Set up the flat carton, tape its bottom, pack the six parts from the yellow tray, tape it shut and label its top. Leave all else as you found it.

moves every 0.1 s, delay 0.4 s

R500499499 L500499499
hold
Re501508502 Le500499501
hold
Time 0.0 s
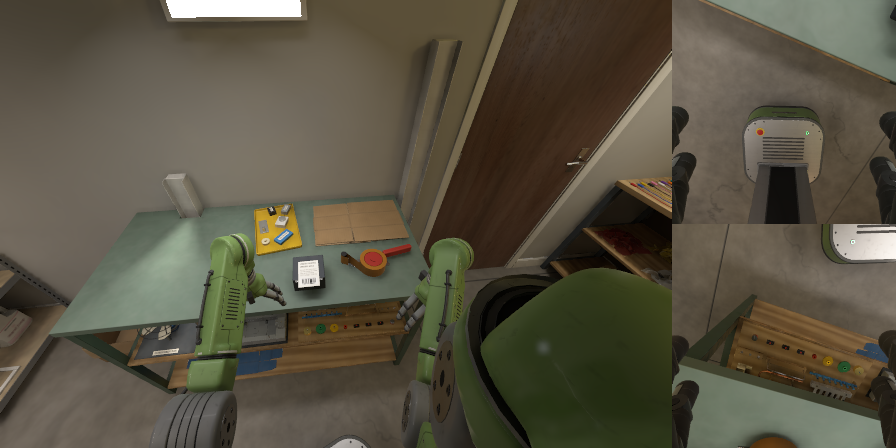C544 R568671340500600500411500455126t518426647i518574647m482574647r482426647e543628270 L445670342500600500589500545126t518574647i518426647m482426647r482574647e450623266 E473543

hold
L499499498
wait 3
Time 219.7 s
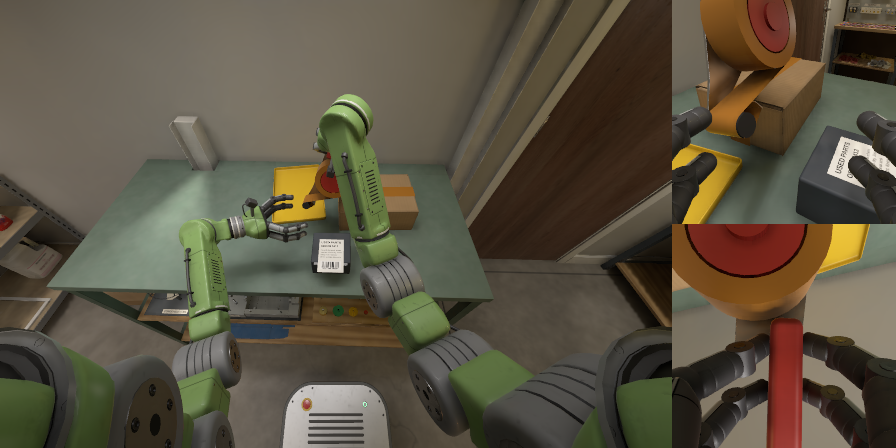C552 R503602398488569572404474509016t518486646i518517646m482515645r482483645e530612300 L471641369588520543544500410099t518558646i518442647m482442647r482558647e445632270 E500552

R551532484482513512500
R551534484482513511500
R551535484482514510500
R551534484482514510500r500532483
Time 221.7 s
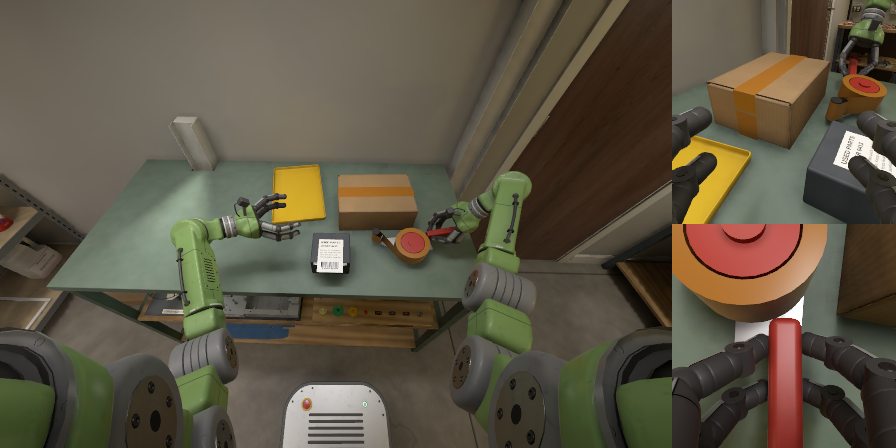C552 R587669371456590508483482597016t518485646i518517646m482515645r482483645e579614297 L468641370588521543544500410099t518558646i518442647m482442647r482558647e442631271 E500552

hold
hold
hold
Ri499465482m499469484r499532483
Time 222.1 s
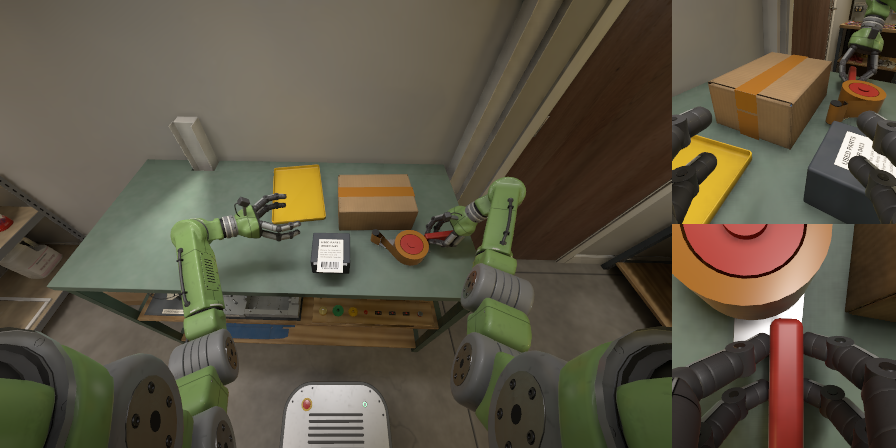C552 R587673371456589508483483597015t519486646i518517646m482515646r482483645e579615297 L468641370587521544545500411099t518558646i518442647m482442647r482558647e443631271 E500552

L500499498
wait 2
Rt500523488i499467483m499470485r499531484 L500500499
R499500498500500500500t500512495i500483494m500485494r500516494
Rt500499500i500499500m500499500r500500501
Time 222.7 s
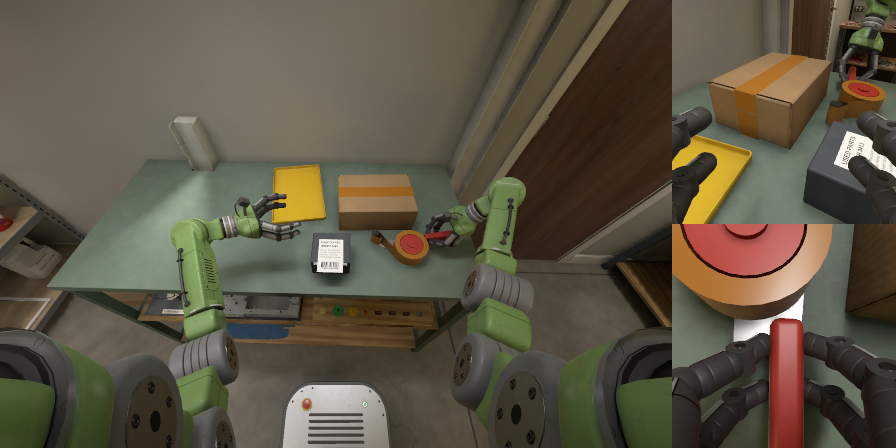C552 R587673371456589508483483597015t519486646i518518647m482515646r482483645e579615297 L468641370587521544545500411099t518558646i518442647m482442647r482558647e443631271 E500552

Ri500501500m500501500r500499500
Rt500499500i500501500m500501500r500499500
Rt500499500i500501500m500501500r500499499
Rt500497499i500502499m500502499r500498499
Rt500490500i500508499m500509500r500491500
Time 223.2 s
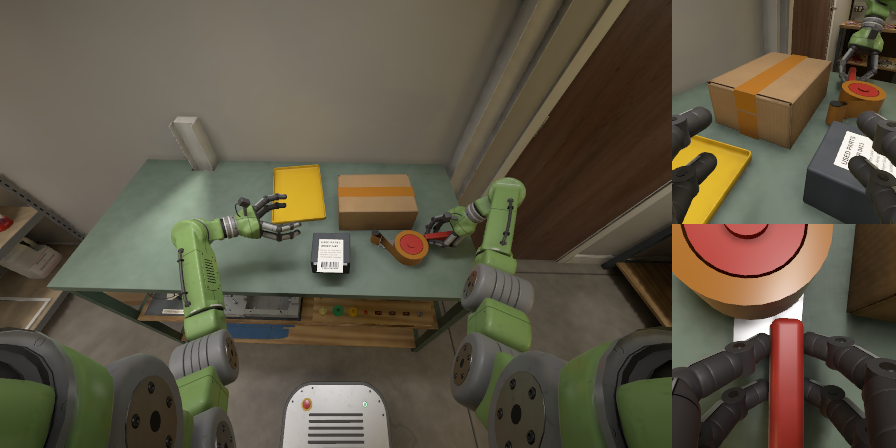C552 R587674371455589508483483597017t519485646i518519647m482516646r482482646e579615297 L468641370587521544545500411099t518558646i518442647m482442647r482558647e443631271 E500552

Rt500485500i500514499m500514500r500484500
Rt500482501i500516500m500518501r500482501
Ri500510500m500513500r500489500
Rr500496500
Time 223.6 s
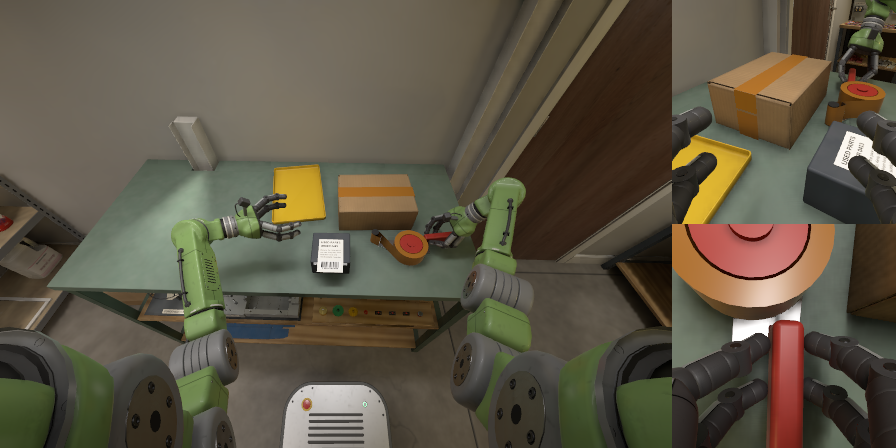C552 R587673371456589508483483597023t519483646i518522647m482518646r482480646e579616297 L468641370587521544545500411099t518558646i518442647m482442647r482558647e443631271 E500552

hold
hold
hold
hold
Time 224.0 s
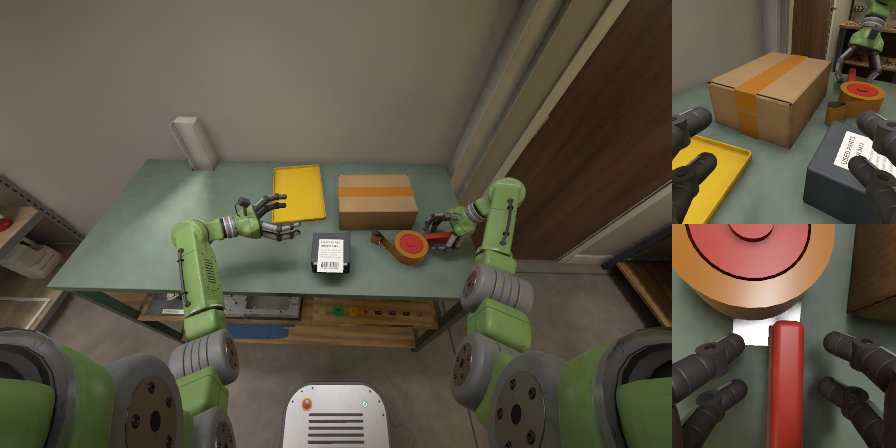C552 R587673371456589508483483597056t519464647i518537647m482535647r482463646e579616297 L468641370587521544545500411099t518558646i518442647m482442647r482558647e443631271 E500552

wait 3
R502496499
R504490498
R508482498
R512476497
R516467496
R519461495
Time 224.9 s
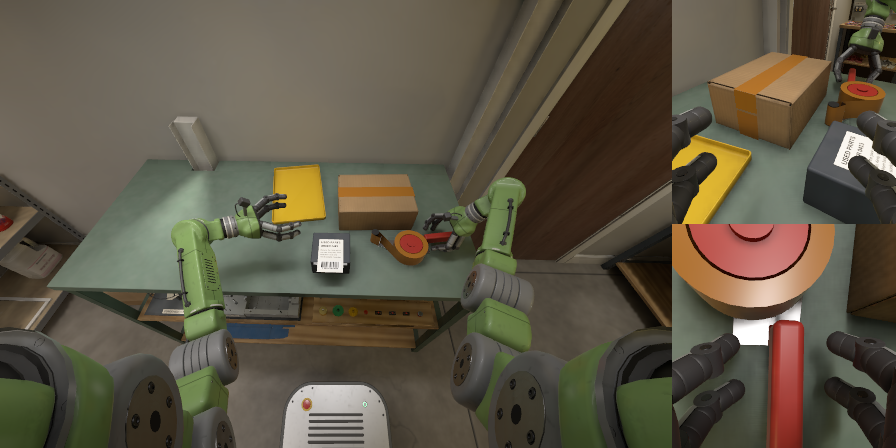C552 R587673371456589508483483597059t519462647i518538647m482538647r482462646e579615297 L468641370587521544545500411099t518558646i518442647m482442647r482558647e443631271 E500552

R515468495
R507485497
hold
hold
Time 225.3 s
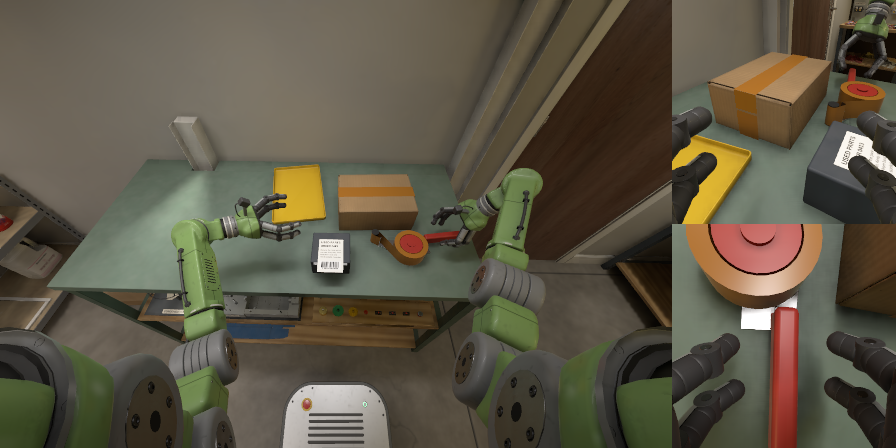C552 R592663370456589508483483597059t519462647i518538647m482538647r482462646e582610298 L468641370587521544545500411099t518558646i518442647m482442647r482558647e443631271 E500552

hold
hold
R499499498
R499499497
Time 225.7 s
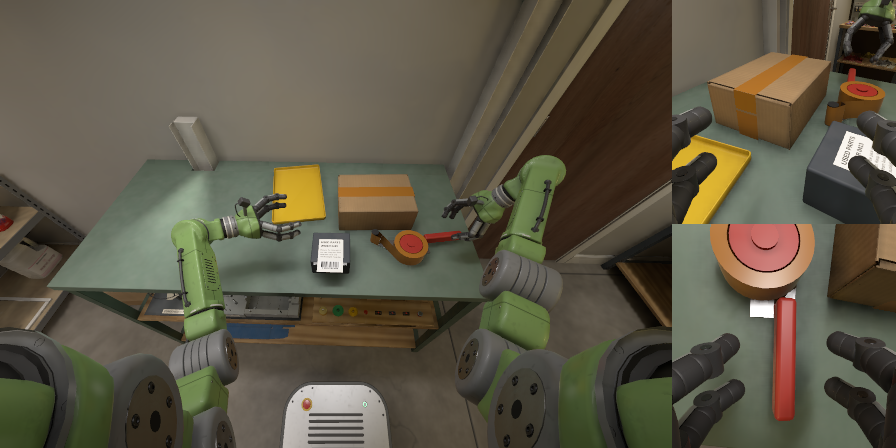C552 R596655370456589508483483597059t519462647i518538647m482538647r482462646e584605298 L468641370587521544545500411099t518558646i518442647m482442647r482558647e443631271 E500552

hold
hold
R496498500502501499500t500501500i500499500m500499500 L500499499500501501500i500501500
R481493503510506497500t500506500i500494500m500494500r500506500 L500496502499503504500t500494500i500506500m500506500r500495500
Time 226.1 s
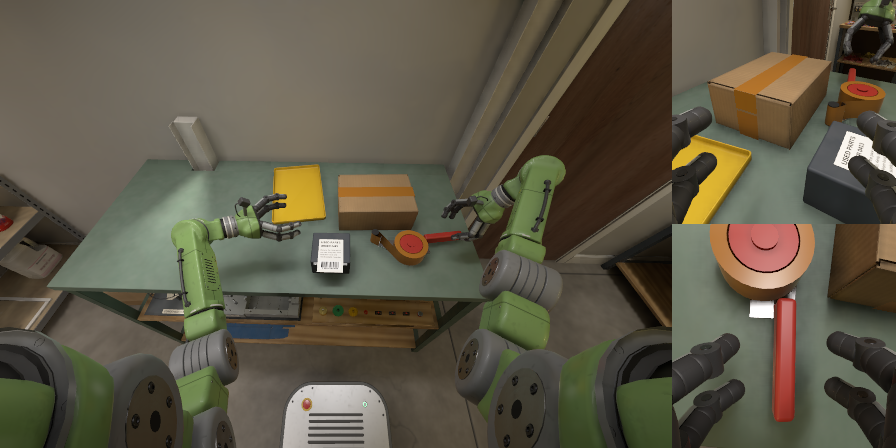C552 R596655369456589508483483597059t519462647i518538647m482538647r482462646e584605298 L468641370587521544545500411099t518558646i518442647m482442647r482558647e443631271 E500552

R464486506519511494500t500512500i500488500m500488500r500512500 L501493505499506506500t500489500i500512500m500511500r500489500
R453482506524513492500t500512500i500488500m500488500r500512500 L501490506498507508500t500489500i500512500m500511500r500489500
R448480507526514492500t500502500i500497500m500497500r500502500 L501490507497508509500t500493500i500512500m500511500r500489500
R447480508526515493500t500509497i500486496m500486496r500513497 L501490508497508509500t500496500i500512500m500512500r500489500
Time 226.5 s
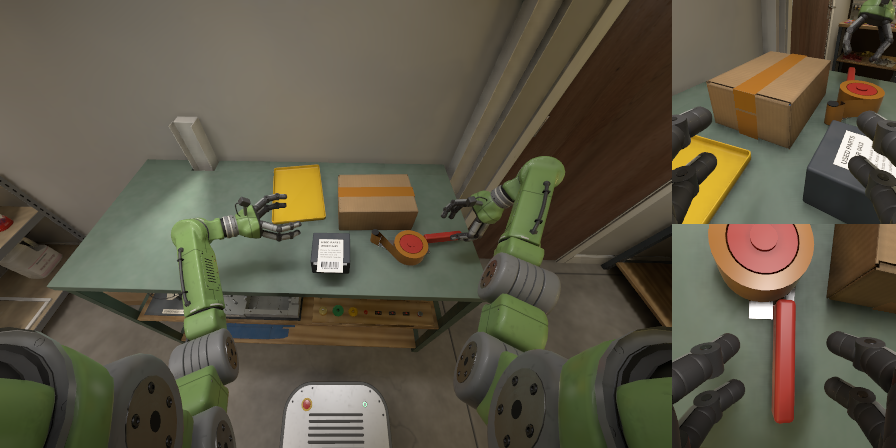C552 R595655370457590512485480597058t519463647i518537647m482537647r482462646e583606297 L468641370588522543544500410099t518558646i518443647m482442647r482557647e443631271 E500552

R449482509526515493500t500503500i500496500m500496500r500503500 L502491508498508509500t500496500i500512500m500512500r500488500
R450483510527515492500t500507498i500492498m500492498r500508498 L503491508498508509500t500494500i500512500m500512500r500488500
R450483509527515492500t500498501i500503501m500502501r500498501 L504491508498507510500t500492500i500512500m500512500r500488500
R450482509527515492500t500499501m500502501r500499501 L504490508497507510500t500489500i500505500m500506500r500495500
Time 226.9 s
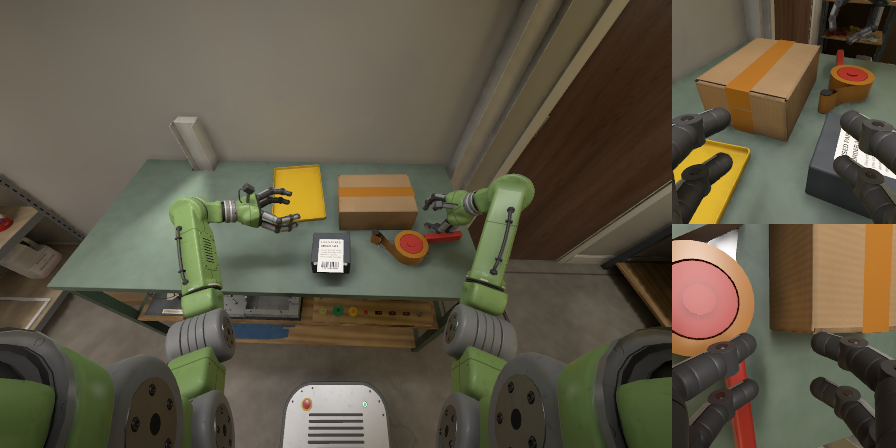C552 R576647375474583549499448586038t519473647i518527647m482527647r482472646e568622280 L470638373589534532533502406072t518546646i518457646m482455647r482544647e441626280 E500552

R450482509527515492500 L503490507497508509500t500488500i500505500m500506500r500494500
R450483510527515492500i500501501 L502491507498508509500t500495500m500503499r500497499
R450484511527514492500 L503491508498507509500i500501500m500501500r500499500
R450484511527514491500 L504491508498507509500t500496500i500501500m500502500r500498500
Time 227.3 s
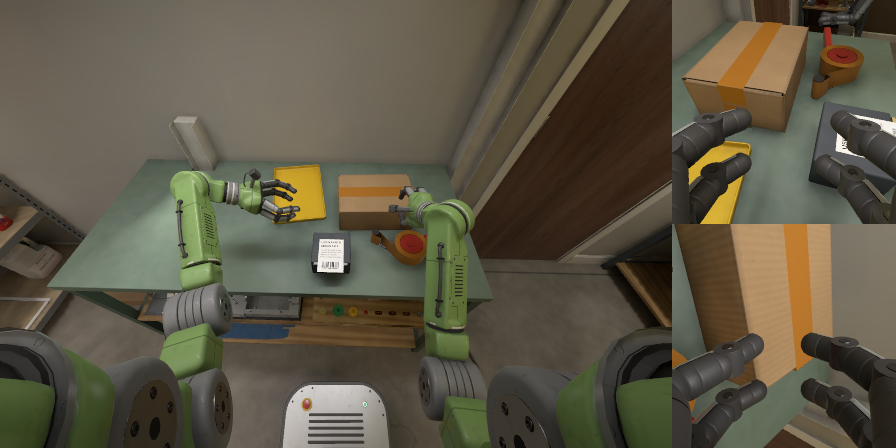C552 R555639380497559580508420559026t519478646i518521645m482521645r482478645e554633261 L471635377586547521522503402050t518538646i518471647m482470647r482530647e440619290 E500552

R449484512527514491500 L504491507498508509500t500492498i500511497m500511497r500489497
R461487508520510494500 L502493505498505507500t500499500i500501500m500501500r500499500
R482493502 L501496501499502503500t500500501i500498501
Lt500501501m500496501r500504501
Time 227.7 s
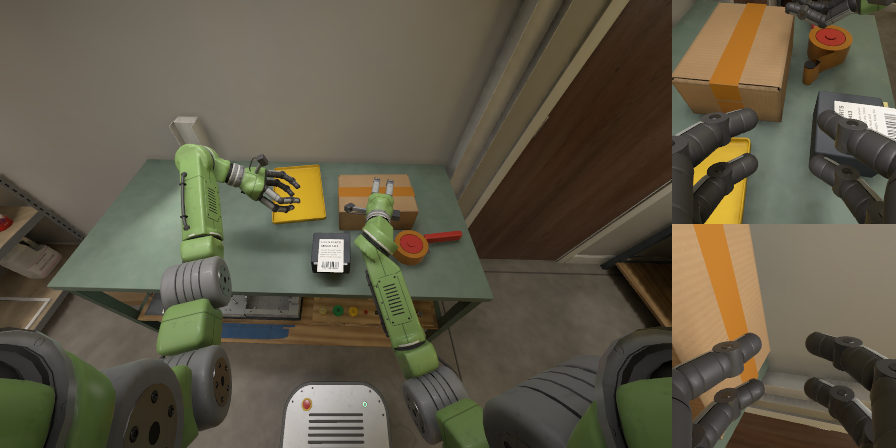C552 R535631385522524594506403523029t519477647i518523647m482522646r482477646e549639256 L472631380581558509510501401040t518530646i518474647m482473647r482527647e440610300 E500552

R502498497501500500500 Lt500499500
Lt500499500i500499500
hold
hold
